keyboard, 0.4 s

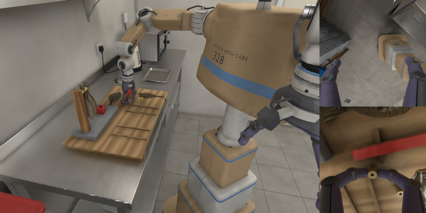R -166 580 932, 0 100 0, 47 0 88, 11, tips 0 -15 129, 0 13 130. L 202 263 222, 0 100 0, -45 0 89, 126, tips 0 75 146, 0 -74 147. Base. Camera 1531, 0 54 84, 100 -1 0

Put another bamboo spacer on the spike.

R> a4 r28 s1 k4 e3 j1 x11
